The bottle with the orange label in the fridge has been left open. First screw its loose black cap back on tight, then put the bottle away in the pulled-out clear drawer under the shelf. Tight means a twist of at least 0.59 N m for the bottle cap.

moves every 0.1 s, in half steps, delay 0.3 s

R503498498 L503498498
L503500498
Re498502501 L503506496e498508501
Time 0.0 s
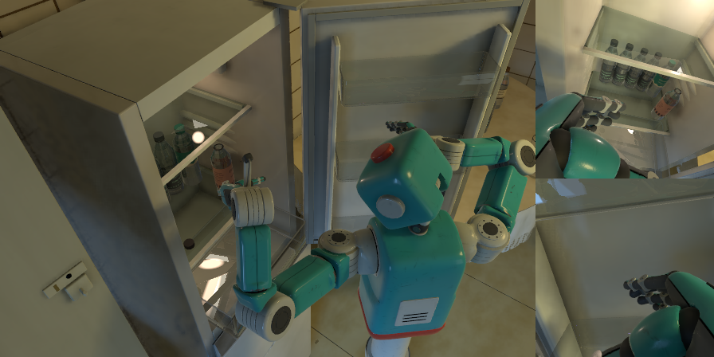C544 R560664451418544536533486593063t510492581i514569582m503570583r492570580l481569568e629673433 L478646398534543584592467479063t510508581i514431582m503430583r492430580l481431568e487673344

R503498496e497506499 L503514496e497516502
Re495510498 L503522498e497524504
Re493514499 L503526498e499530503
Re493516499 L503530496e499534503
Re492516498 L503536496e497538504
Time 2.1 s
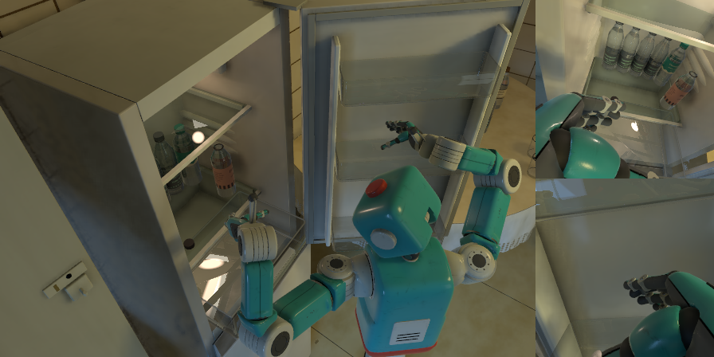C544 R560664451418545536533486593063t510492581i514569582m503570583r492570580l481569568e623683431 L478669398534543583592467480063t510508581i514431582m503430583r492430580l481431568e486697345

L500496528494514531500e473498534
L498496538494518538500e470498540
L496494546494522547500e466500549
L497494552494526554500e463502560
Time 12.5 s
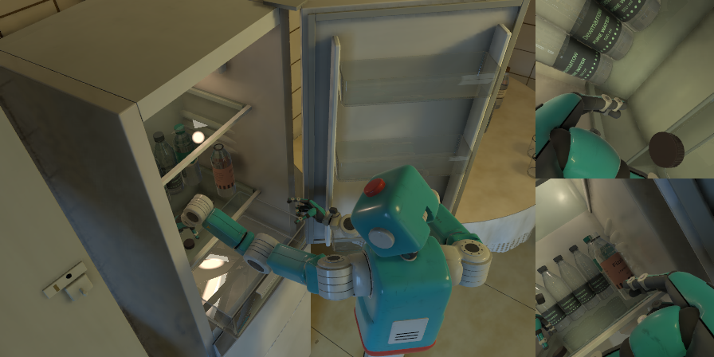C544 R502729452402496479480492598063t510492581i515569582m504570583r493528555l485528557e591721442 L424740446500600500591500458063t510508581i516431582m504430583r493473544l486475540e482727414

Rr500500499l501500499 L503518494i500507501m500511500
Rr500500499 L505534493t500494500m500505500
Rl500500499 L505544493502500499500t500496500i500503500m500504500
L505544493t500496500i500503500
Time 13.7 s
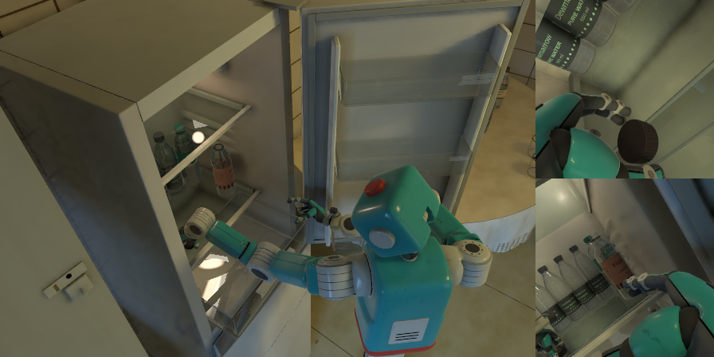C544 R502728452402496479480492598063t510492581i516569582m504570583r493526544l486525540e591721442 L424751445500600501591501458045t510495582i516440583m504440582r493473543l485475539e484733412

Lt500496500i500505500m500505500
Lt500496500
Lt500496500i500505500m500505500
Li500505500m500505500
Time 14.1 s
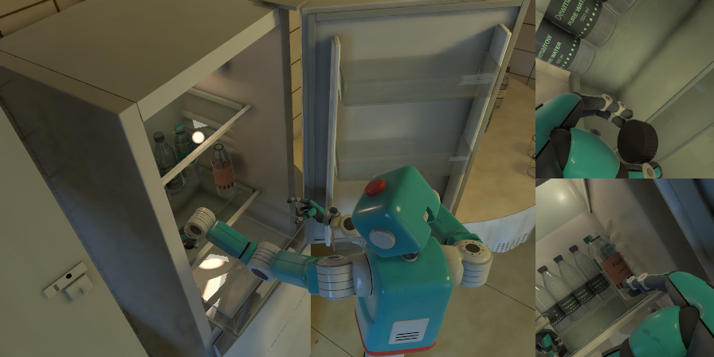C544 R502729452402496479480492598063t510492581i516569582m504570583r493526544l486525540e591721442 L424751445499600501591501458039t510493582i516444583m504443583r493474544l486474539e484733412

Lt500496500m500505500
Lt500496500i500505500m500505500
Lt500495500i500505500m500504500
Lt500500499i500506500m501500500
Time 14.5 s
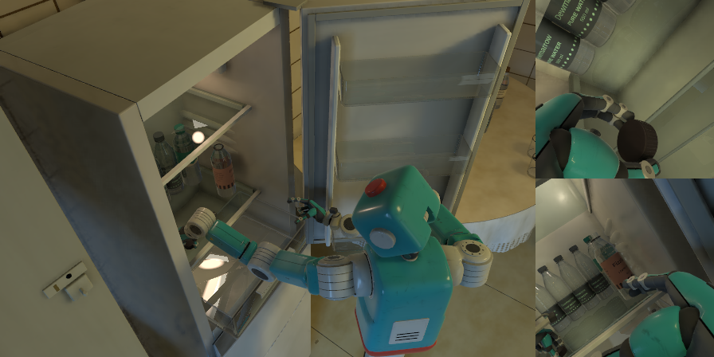C544 R502728452402496479480492598063t510492581i516569582m504570583r493526544l486525540e591721442 L424750445500600501591501458033t510491582i516447583m504449582r493473544l486475539e484733412

Li500506500m500499500
Li500506500
Li500507499
Lt500500501i499508500
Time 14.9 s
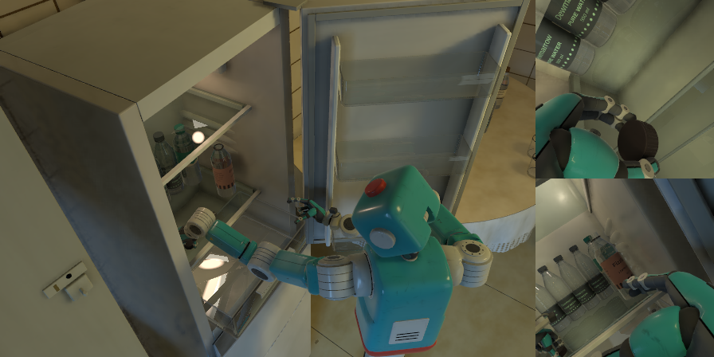C544 R502729452402496479480492598063t510492581i516569582m504570583r493526544l486525540e591721442 L424750445500600501591501458029t510490582i516450583m504452583r493473544l486475539e484733412

hold
Lt500493500i499503499m500502499
Lt501487498i499507497m500505498r500500498l500500499
Lt501482496i499510497m500508498l500500498
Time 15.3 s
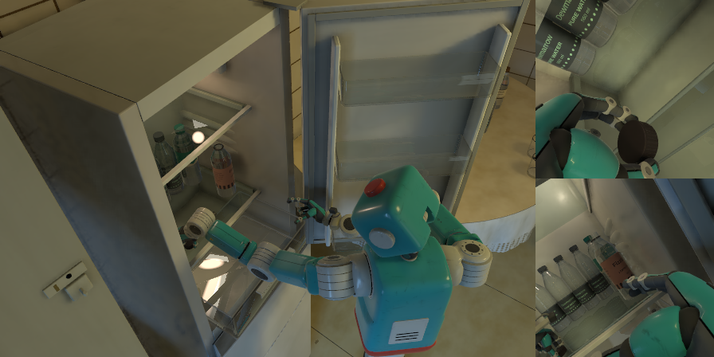C544 R502729452402496479480492598063t510492581i516569582m504570583r493526544l486525540e591721442 L423750445499600501591501458029t510491582i516453583m504451583r493473544l486475539e484733412

Li499511497r500500498
Li498511497m500508498r500500498l501500498
Li498510498
Lt502484496i498511497r500500498l500500498
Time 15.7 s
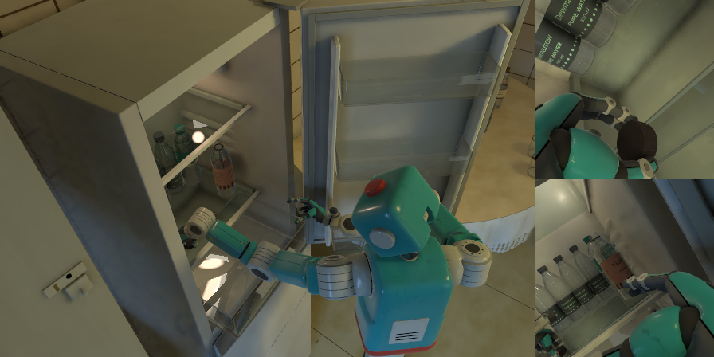C544 R502729452402496479480492598063t510492581i516569582m504570583r493526544l486525540e591721442 L424751445500600501591501458026t510489582i516453583m504453582r493474542l486474538e484733412

Li499510498
hold
L504500495r500500498l500499499
L505490497
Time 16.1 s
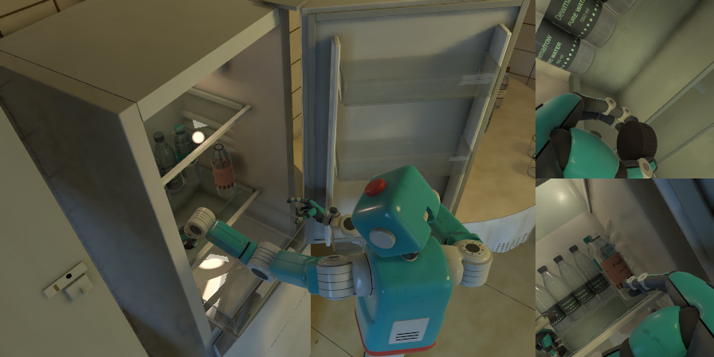C544 R502729452402496479480492598063t510492581i516569582m504570583r493526544l486525540e591721442 L424750445500600501591501458025t509488582i516454583m504453582r493474540l486474536e484733412

L505480497497502499500
L510466497498506501500t501486497m500506498r500499499l500499499
L518460499499512503500t501489498i499508498m500505498
L531468503497522506500
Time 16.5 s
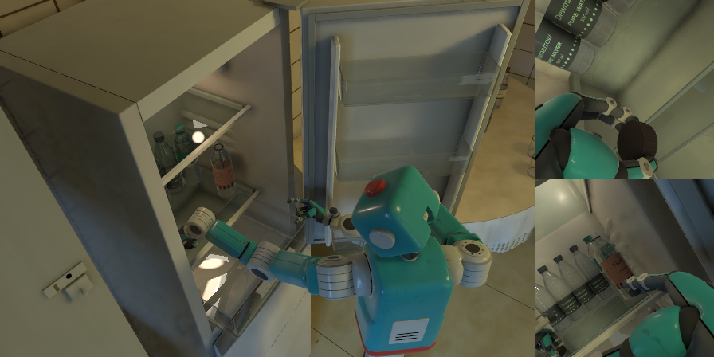C544 R502729452402496479480492598063t510492581i516569582m504570583r493526544l486525540e591721442 L424750445500600500591500458025t510488582i516454583m504453582r493474538l486474535e484733412

L540480505496530509500t501488498r500499499
L545488507497534511500i498507498
L546492509500536512500
L545492507500538512500
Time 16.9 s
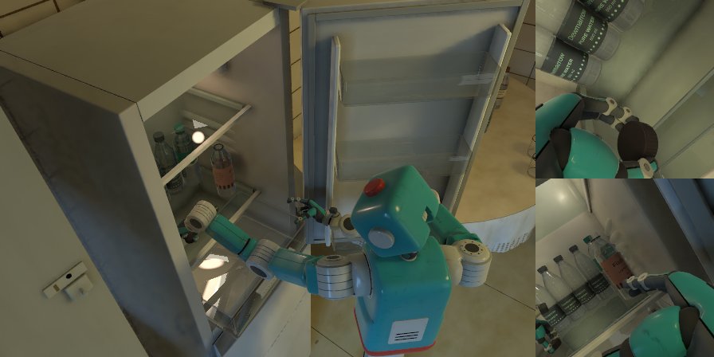C544 R502728452402496479480492598063t510492581i516569582m504570583r493526544l486525540e591721442 L426743446497600499587502450026t510489582i517454583m504453582r494473537l486473534e484732413

L545492507498538513500
L546492509497536511500
L546492509497536511500
L545492507498538513500
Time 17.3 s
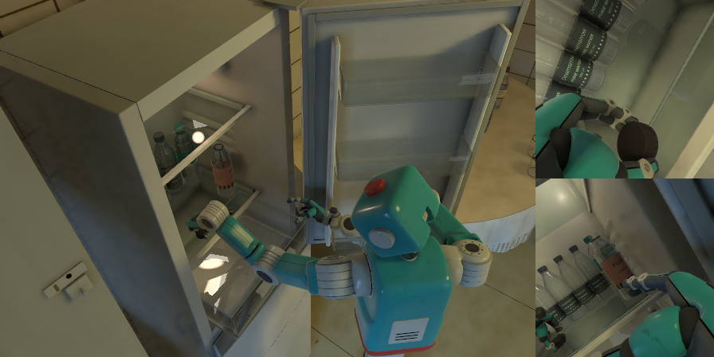C544 R502729452402496479480492598063t510492581i516569582m504570583r493526544l486525540e591721442 L435741448488599499570507429026t510489582i516454583m504454582r494472537l486473534e488738413

L545492507498538513500
L544492505498536508500
L542492502496536505500
L540490498497538502500
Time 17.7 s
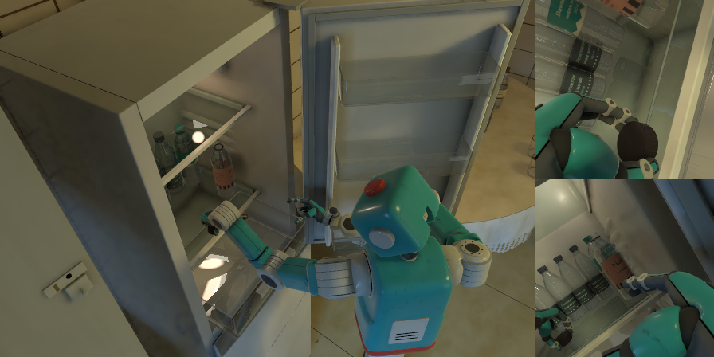C544 R502729452402496479480492598063t510492581i516569582m504570583r493526544l486525540e591721442 L444740451479598501547511412026t510489582i516454583m504454582r494472537l486473534e490742411

L538488495496538500500
L537488493495538498500
L538488495495538498500
L538488495496538497500e484492493
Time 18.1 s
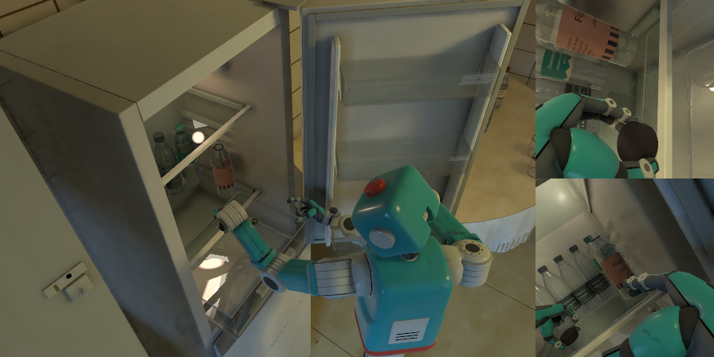C544 R502729452402496479480492598063t510492581i516569582m504570583r493526544l486525540e591721442 L453739452476597505521510403026t510489582i516454583m504454582r494472537l486473534e491744411

L538488495496538497500e476490481
L537488493495538498500e475488480
L537488493494540497500e476484481
L538490495494538497500e476484481
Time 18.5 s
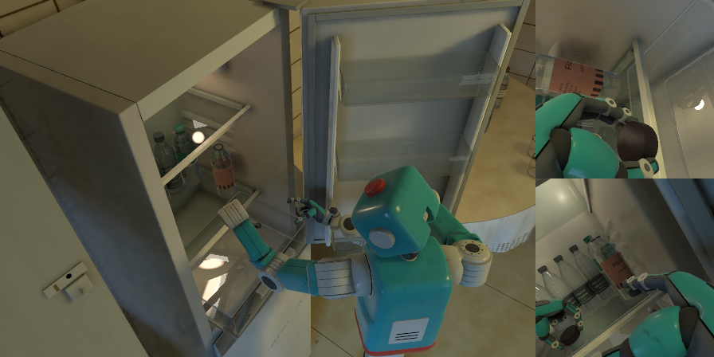C544 R502729452402496479480492598063t510492581i516569582m504570583r493526544l486525540e591721442 L460736451478597508492506401026t510489582i516454583m504454582r494472537l486473534e490743410

L537490496495538498500e477482483
L537488496495538498500i500506499e479480487
L538488495496538497500e480478488
L538488495496538497500e480478488
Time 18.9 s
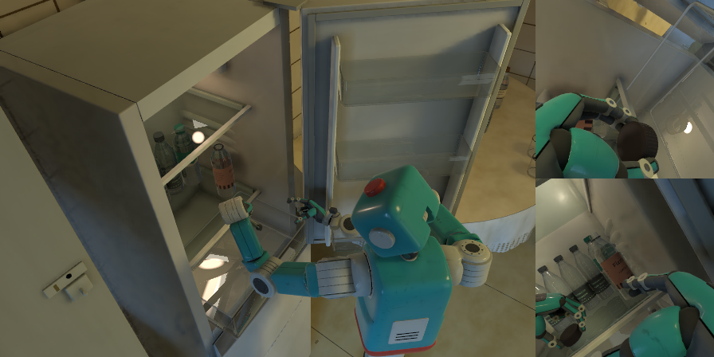C544 R502729452402496479480492598063t510492581i516569582m504570583r493526544l486525540e591721442 L468734451482598509464502407026t510489582i516454583m504454582r494472537l486473534e485740405

L537488493495540498500e481474490
L537488493495540498500e483472494
L538488495496538497500e484472495
L538488495495538498500e485470497
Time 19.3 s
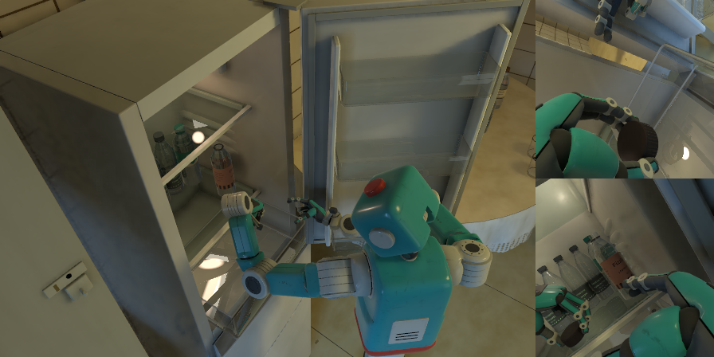C544 R502729452402496479480492598063t510492581i516569582m504570583r493526544l486525540e591721442 L476732450486599510440499420026t510489582i517454583m504453582r494472537l486473534e480736402

L538488495495538498500e488470502
L537490496495536498500e492474507
L534490495496534497500e497480511
L527492494496526497500e500484512
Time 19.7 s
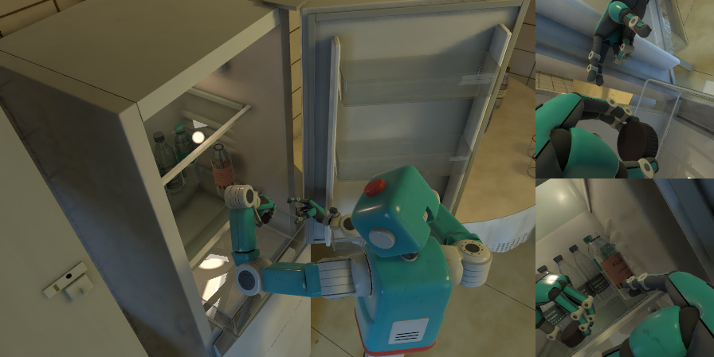C544 R502729452402496479480492598063t510492581i516569582m504570583r493526544l486525540e591721442 L482730449489599509421497438026t510489582i517454583m504453582r494472537l486473534e476730401

L518494495497516499500e500490509
hold
L504498495500502500500
hold
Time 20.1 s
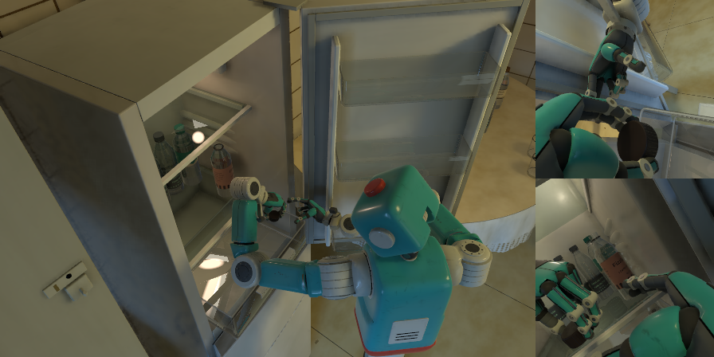C544 R502728452402496479480492598063t510492581i516569582m504570583r493526544l486525540e591721442 L490728449493600507407497462026t510489582i517454583m504453582r494472537l486473534e475726402

hold
R491498491t500507501i500494501m500495500l500501499
R478498485i500493501m500490500
R464500481t500506500m500495500e464516488
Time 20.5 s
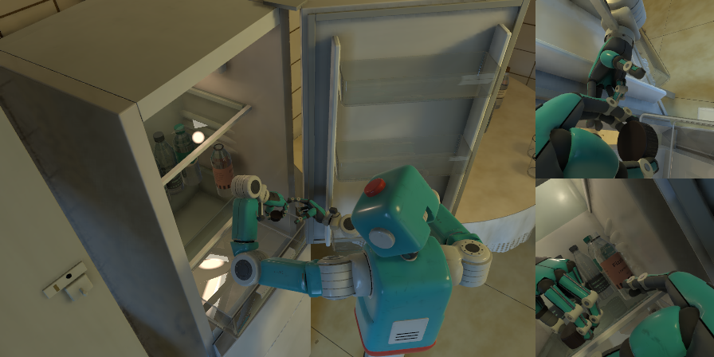C544 R502729452402496479480492598063t510492581i516569582m504570583r493526544l486525540e591721442 L490728449494600507406496465026t510489582i517454583m504453582r494472537l486473534e475725402

R457500481t500504500i500497500m500495500e458524482
R463496484t500502500i500500499m500498500e461520483
R474496490t500508501i500497500m500494500r500500499e472514486
R484498493t500503500i500499500m500499500r501500500e480512488
